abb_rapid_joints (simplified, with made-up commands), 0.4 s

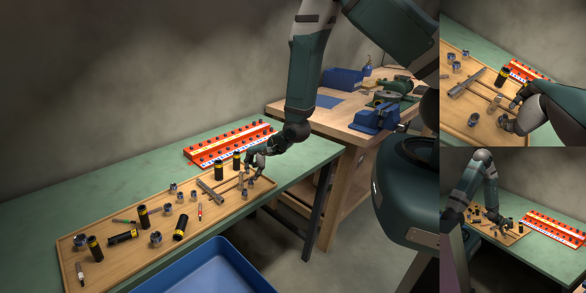R joints 13 44 137 -40 20, 480 -74 67, 11 18 -98, 87 -49 0, 14, tips 15 26 124, 15 67 125, 6 43 75. Torso joints 758. Base. Camera 239 556 554, 44 -75 -49, -87 -49 -3
MoveAbsJ [13.5,43.6,137.0,-39.7,19.9], v10, fine, tool0;
g_MoveTo 13.9;
Set_thumb [15.0,26.2,124.4];
Set_index [15.5,66.9,125.2];
Set_middle [6.3,43.4,74.5];
Set_torso [758.2];
Set_base [0.0,0.0,0.0];

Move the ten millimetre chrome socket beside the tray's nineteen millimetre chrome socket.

MoveAbsJ [13.7,46.5,136.3,-42.5,25.1], v40, fine, tool0;
Set_thumb [15.7,26.3,124.0];
Set_index [15.3,67.2,124.8];
Set_middle [6.2,43.4,74.6];
